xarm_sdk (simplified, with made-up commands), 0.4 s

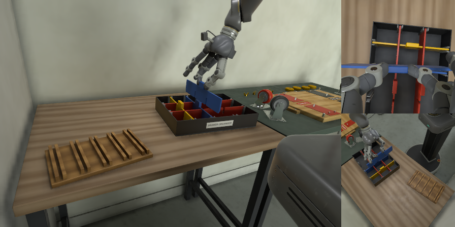R 646 133 174, -8 38 -92, 97 25 2, 31, tips 0 -29 175, 30 95 176, 0 26 178, -30 108 170. Camera -103 379 367, 91 -15 -40, -14 -99 7
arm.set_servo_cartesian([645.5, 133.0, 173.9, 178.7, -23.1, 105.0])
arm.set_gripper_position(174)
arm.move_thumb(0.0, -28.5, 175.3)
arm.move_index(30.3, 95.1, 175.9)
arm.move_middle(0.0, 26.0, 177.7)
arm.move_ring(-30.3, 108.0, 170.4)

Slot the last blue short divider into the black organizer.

arm.set_servo_cartesian([696.6, 52.2, 171.6, 178.7, -22.9, 102.9])
arm.set_gripper_position(91)
arm.move_thumb(0.0, -4.9, 166.5)
arm.move_index(30.3, 94.7, 176.1)
arm.move_middle(0.0, -9.9, 161.7)
arm.move_ring(-30.3, 107.7, 170.6)
